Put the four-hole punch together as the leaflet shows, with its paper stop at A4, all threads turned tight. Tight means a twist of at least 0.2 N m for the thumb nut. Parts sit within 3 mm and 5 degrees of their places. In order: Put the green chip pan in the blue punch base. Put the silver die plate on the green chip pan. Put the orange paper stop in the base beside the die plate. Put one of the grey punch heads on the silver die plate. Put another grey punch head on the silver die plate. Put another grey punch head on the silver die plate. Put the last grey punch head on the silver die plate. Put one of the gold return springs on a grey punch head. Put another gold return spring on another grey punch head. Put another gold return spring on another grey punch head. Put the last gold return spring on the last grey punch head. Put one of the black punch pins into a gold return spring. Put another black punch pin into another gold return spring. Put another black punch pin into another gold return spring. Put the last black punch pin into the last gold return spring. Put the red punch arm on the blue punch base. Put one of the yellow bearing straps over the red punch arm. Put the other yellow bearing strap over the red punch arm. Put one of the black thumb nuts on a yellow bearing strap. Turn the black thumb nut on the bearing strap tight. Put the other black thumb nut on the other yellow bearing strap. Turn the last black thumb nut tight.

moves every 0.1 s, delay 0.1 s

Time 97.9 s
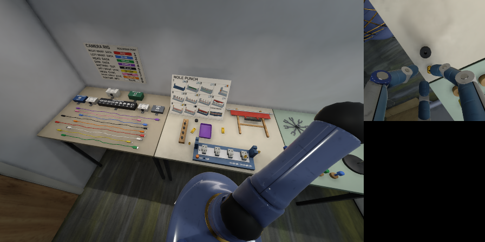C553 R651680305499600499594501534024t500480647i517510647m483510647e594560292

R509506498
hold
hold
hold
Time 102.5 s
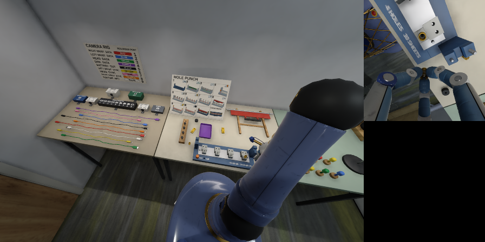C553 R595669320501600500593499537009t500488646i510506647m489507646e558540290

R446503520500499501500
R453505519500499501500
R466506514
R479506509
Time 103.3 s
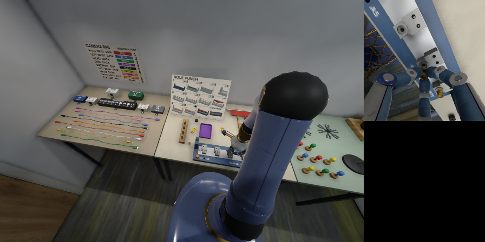C553 R572672329500600500593500538009t500488646i510506647m489507646e549540294

Ri490493493m510493494
hold
R500501500497500501500
R501504501491500502500e495510518
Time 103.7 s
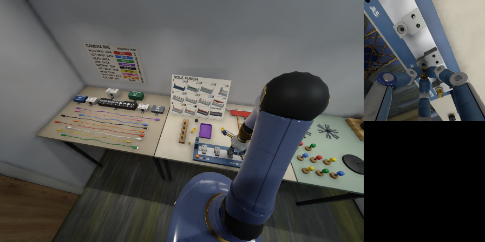C553 R573672329500600500593500538009t500487646i511505646m489506646e549540295

R501507503486500503500
R501509504484500503500i489495494
R501508503487500502500
R501506502493500501500
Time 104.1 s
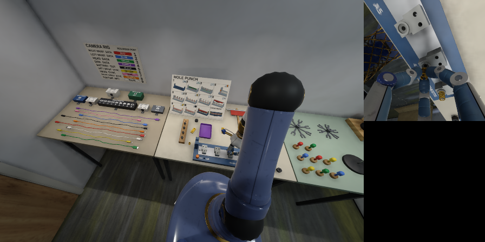C553 R573676329496598478592512536009t500487646i510505646m489506646e547548306

R500505500
R500504500
hold
R500501501
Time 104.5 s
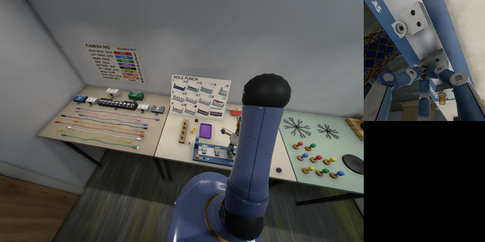C553 R573678330495597477592513536009t500487646i510506646m489506646e547549308

R500502501501500500500
R500502501502500500500
R500501499505500499500
R500500498510500498500
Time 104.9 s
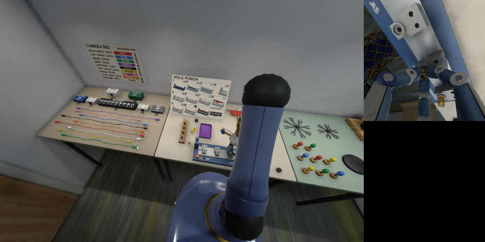C553 R573678330496598480592512536009t500487646i510506646m489506646e548549307

R499500497513499498500
R499501495515500498500
R500500496513500498500
hold
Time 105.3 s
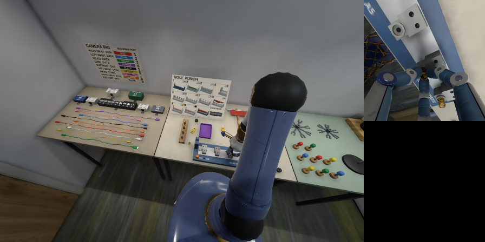C553 R573678329499600499593501538009t500487646i510506646m489506646e551543300

hold
hold
Rt500504498i495497497m505497497
Rt500501500i499500500m501500500
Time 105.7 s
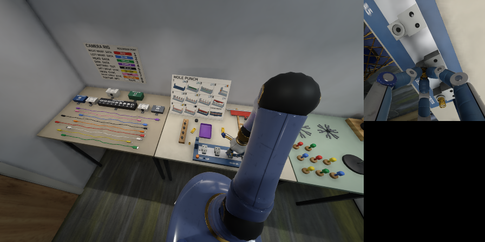C553 R573678329499600501592501538009t500487646i510506646m489506646e551543299

Rt500499500i501500500m499500500
Rt500498500i501501500m499501500
Rt500498499i502501499m498501499
Rt500497500i502501500m498501500
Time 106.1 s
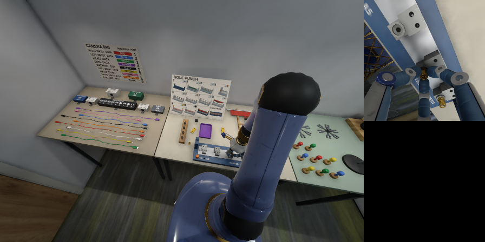C553 R573678329499600501592501538013t500485647i512507647m487507647e551543299

Rt500497500i503502500m497502500
Rt500497500i503502500
R500499500i503502500m498501500
R500492500t500498500i503502500m498501500
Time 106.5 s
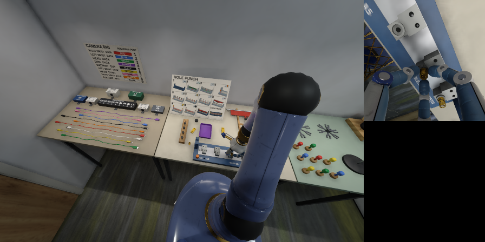C553 R573678329499600501592501538019t500482646i515508646m485509647e551543299

R501483500500499500500
R507472501500498500500
R516465503500497500500
R532472506500495499500
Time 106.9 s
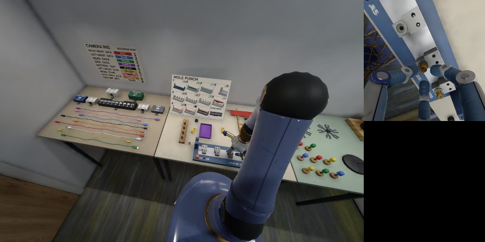C553 R575669329499600501592501540023t500480647i517510646m483510647e549538291

R547483509500492499500
R558493512499490500500
R562498512499489500500
R563501512500489499500
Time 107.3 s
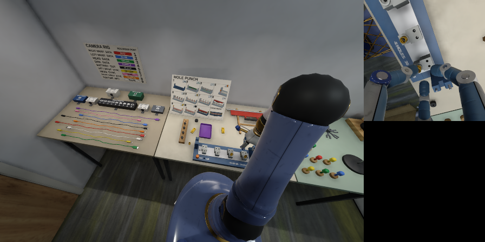C553 R595663334499600500586501551024t500480647i517510646m483510647e559542294

R561503512500489499500
R552511510500491499500
R539522508500493499500
R523532505501496498500
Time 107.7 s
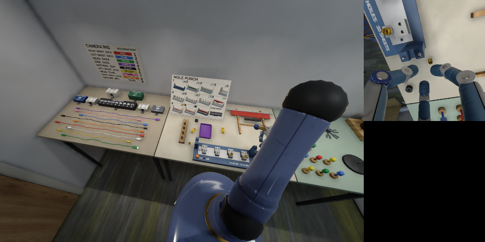C553 R621668339499600499577501564024t500480647i517510646m483510647e572552302

R510537502501498498500
R503530500
R500520500
R499509500
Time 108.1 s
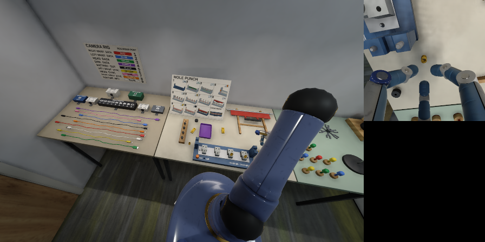C553 R624680339500600500576500565024t500480647i517510646m483510647e578559306

R499503500
hold
hold
R500504500
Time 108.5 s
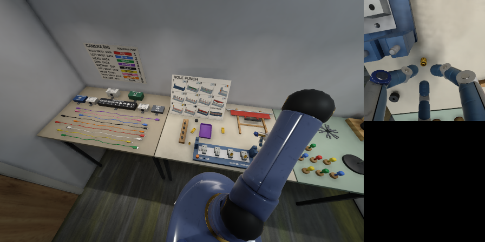C553 R623681339500600500576500565024t500480647i517510646m483510647e578559306

R499509500
R499514500500500501500
R499517499
R499517499
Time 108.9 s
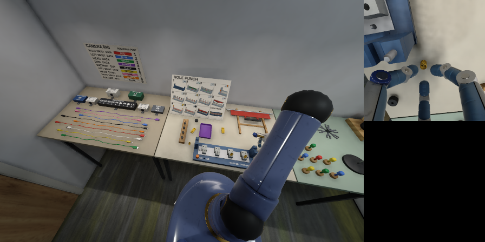C553 R623686339500600500576500565024t500480647i517510646m483510647e580562308

R499515500
R500510500
R500506500
R500502500
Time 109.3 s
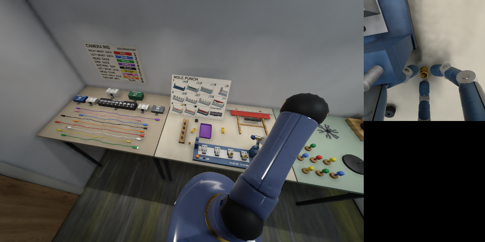C553 R623692339499600500576500565024t500480647i517510646m483510647e582565309

hold
hold
Rt500505500i496498500m504498500
hold
R500500500500501500500t500505500m504498500
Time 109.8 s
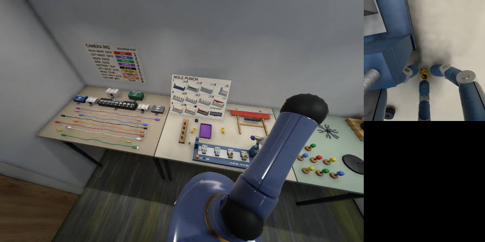C553 R623692339500600500576500565020t500483647i516509646m484509647e582565309

Rt500505500i496498500m504497500
Rt500505500i496498500m504497500
Rt500505500i496498500m505497500
Rt500502499i498499499m503499498
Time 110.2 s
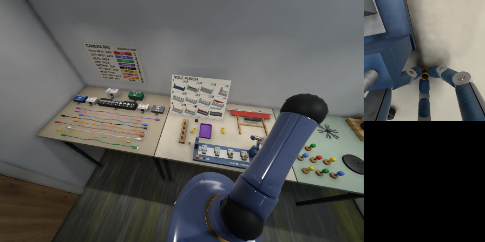C553 R623692339500600500576500564011t500488647i512507647m488507648e582565310

Rt500505497i494496496m507496495
Rt500508495i490494493m511494493
Ri489494494
hold
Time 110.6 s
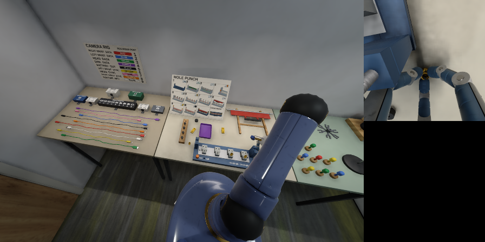C553 R623692339500600500576500564009t500489646i512507646m489506646e582565310

Ri490494495
hold
hold
R500492500
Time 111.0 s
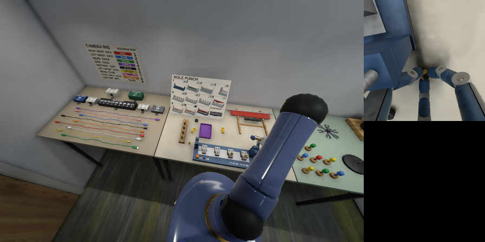C553 R623692339500600500576500564009t500489646i512507646m489506646e582565310

R500482500
R500468500
R498455500
R493448499
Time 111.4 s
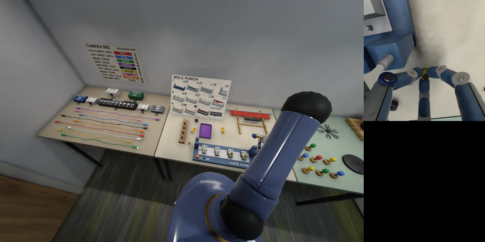C553 R623679339500600501576500565009t500489646i511507646m489506646e577557305

R485449498
R470461497500501500500
R455475496
R444488495499501501500
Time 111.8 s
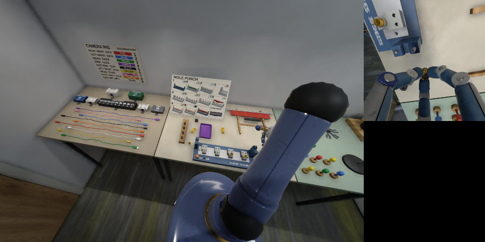C553 R611662338501600501577499564009t500489646i511507646m489506646e565545297

R439496494499502501500
R437500494
R437501494500502501500
R437506494
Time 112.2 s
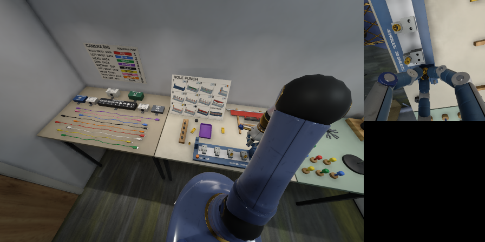C553 R588661335501600501578499562009t500489646i511507646m489506646e552538290

R437512494499502501500
R440519495
R447523495500501501500
R461519496500501501500
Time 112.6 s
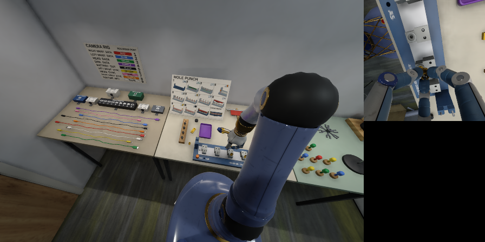C553 R562668333500600500580499561009t500489646i511507646m489506646e543538291

R476512497
R489506499
hold
R500500500
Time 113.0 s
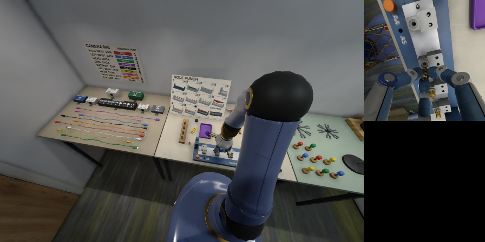C553 R552672332500600500580500560009t500489646i511507646m489506646e541539293

hold
R500500500499500501500
R501503501494500501500
R502506502488500502500
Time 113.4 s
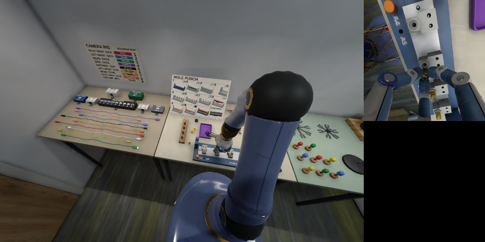C553 R553672332499600499580502560009t500489646i511507646m489506646e541540295

R501508504484500503500
R501509504484500503500
R501508502490500501500
R500506501
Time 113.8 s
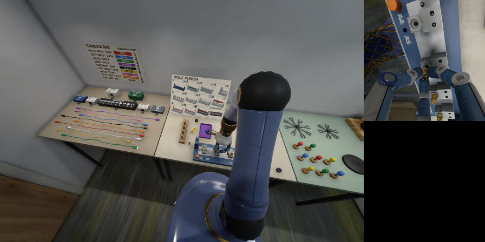C553 R553676332496597477580518558009t500489646i511507646m489506646e541547305

R500504500
hold
R501502501
hold
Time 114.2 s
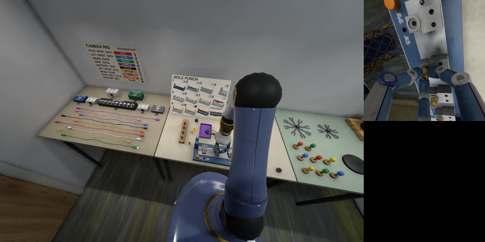C553 R553678333496597476580517558009t500489646i511507646m489506646e541548306

R500501501501500500500
R500501500503500500500
R500501498507500499500
R499501497512500498500
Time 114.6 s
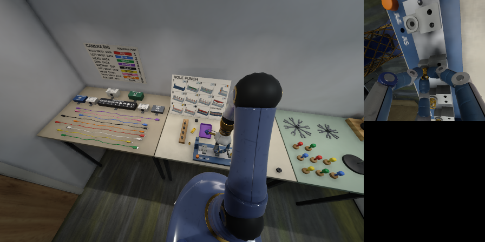C553 R553678333496598481580514558009t500489646i511507646m489506646e541547305

R498501496515500498500
R499500496515500498500
R500500497510500498500
hold
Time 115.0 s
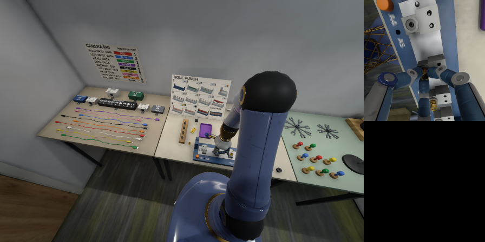C553 R553679332499600500580501560009t500489646i511507646m489506646e542542299

hold
hold
Rt500506497i493495496m508496496
Rt500502499i498498499m503499499
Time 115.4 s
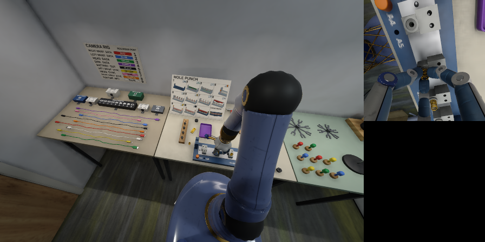C553 R553679332500600501580500560009t500489646i511507646m489506646e542542298

Rt500499500i501500500m499500500
Rt500499500i501501500m499501500
Rt500498500i501501500m498501500
Rt500498500i502501500m498501500
Rt500496500i503502500m497502500
Rt500496500
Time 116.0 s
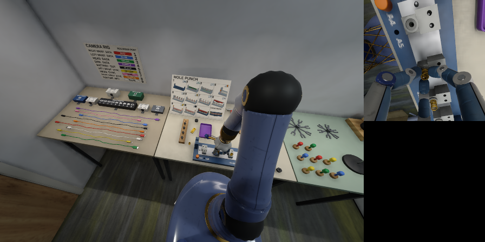C553 R553679332500600501580500560015t500485646i514508646m486507647e542542298

Ri502501500
R500498500t500498500m499501500
R500492500m499501500
R499483500500499500500
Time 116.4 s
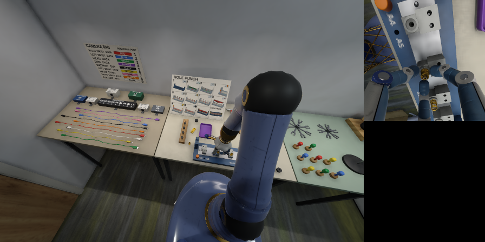C553 R553677332500600501580500560021t500482646i516510646m484509647e542541297

R494471503499496501500
R486464507499492501500
R472470515498484501500
R459482523497477502500
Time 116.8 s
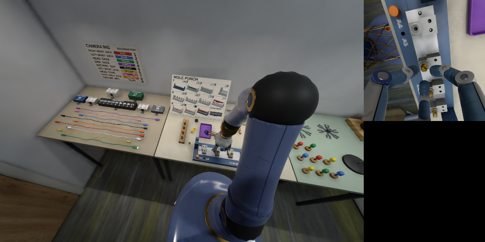C553 R546664335498600500572501570022t500481646i516510646m484509647e539536288

R450492528496472503500
R446497530497470504500
R446499529498470505500
R449501527498472505500
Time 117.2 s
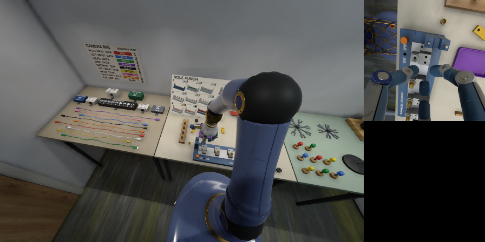C553 R524662347495600494536508593022t500481646i516510646m484509647e533540295

R460504522499478505500e488515521
R473509515499485504500
R487519508500492502500
R496527503
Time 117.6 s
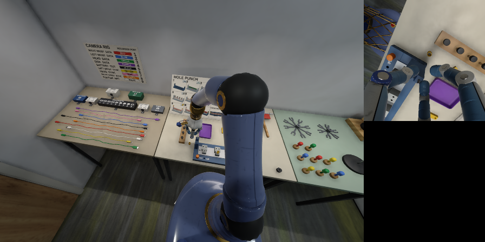C553 R512665354493599490513511599022t500481646i516510646m484509647e529547304

R499525500
R500517499501500501500
R500509499
hold
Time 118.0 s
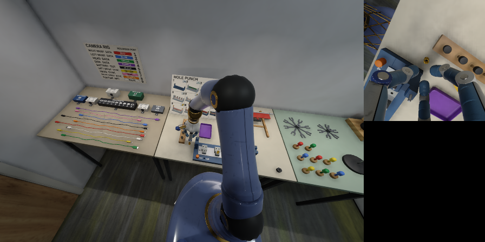C553 R511675354492599491512510599022t500481646i516510646m484509647e528550308

hold
R501499500
hold
hold
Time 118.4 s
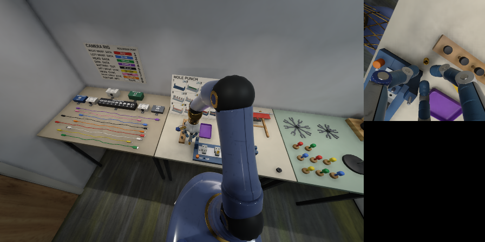C553 R511675354492599491512510599022t500481646i516510646m484509647e528550308

R500506500
R500512500
R500517501
R501520501
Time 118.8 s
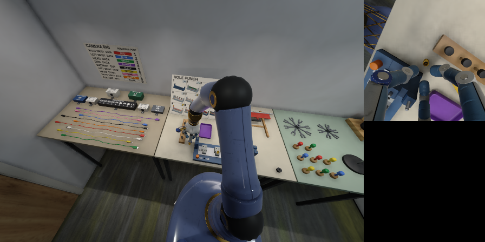C553 R511679354492599491512510599022t500481646i516510646m484509647e528553311

R501521501
R500520500
R500518500
R500515500
